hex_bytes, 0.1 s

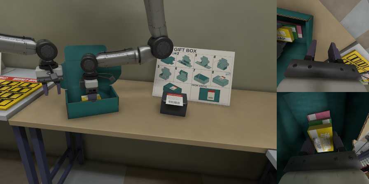R -205 400 775, 0 100 0, 37 0 -93, 52. L -346 335 698, 0 100 0, -93 0 -37, 37. Base. Camera 457, 2 42 91, 100 -5 0

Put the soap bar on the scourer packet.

80080280B8008008005028008008008008008009B2800800800
